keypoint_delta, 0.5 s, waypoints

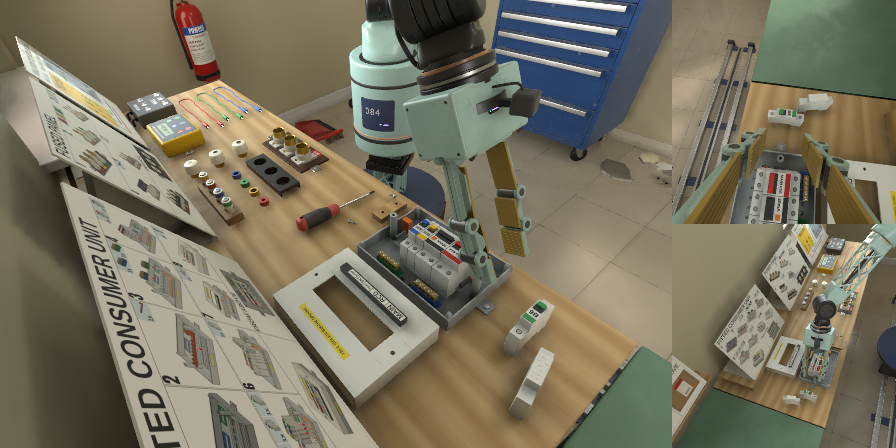R 191 402 355, 26 90 -34, -80 1 -60, 61. Base. Camera 534, -7 67 73, 100 10 0

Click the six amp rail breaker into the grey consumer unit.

R535531456500500497500499497
